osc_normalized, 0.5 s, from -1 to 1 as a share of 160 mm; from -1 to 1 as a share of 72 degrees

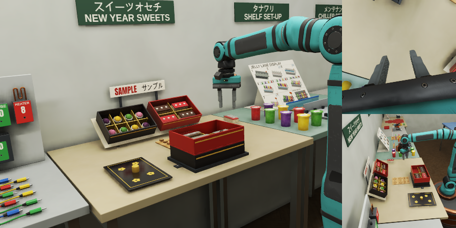R 599 123 987, -1 0 -100, 52 86 0, 44. Camera -618 602 1246, 96 -18 -22, -20 -98 -7

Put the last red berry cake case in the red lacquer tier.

[0.800, -0.368, -0.164, 0.002, 0.000, 0.320, 0.19]
